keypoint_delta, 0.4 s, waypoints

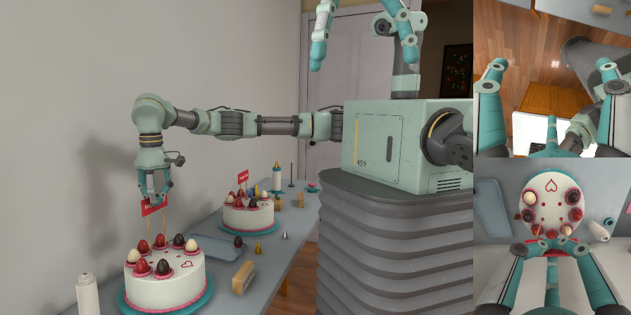R -221 260 793, 0 100 1, -84 1 -55, 0, tips 0 -7 145, 5 2 145, -10 6 146. L 156 -59 454, 0 100 0, -30 0 95, 142, tips 0 82 147, 71 -41 147, -71 -41 147. Base. Camera 522, 0 18 98, 100 2 0

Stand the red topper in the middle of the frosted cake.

R500504500515500509486500490t500518489i477487481m525485481 L500500499 B500500500
